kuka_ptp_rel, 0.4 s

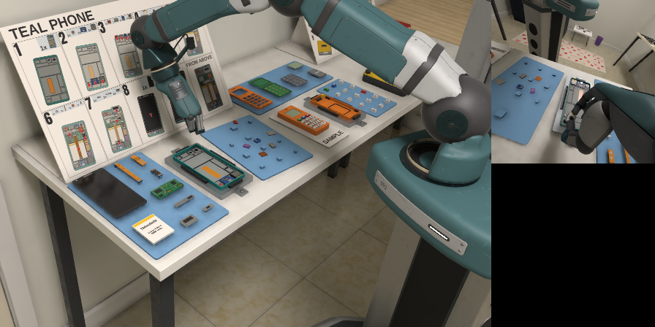R joints 58 60 63 85 -143, 320 -471 873, -28 -24 -93, -4 97 -23, 6, tips 17 31 107, 18 60 108, 6 44 64. Torso joints 628. Base. Camera 746 467 1507, -43 -70 -58, -87 48 7

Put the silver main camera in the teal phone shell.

PTP_REL {A1 0.50, A2 4.03, A3 -5.00, A4 7.55, A5 -14.83}
GRIP(0.0)
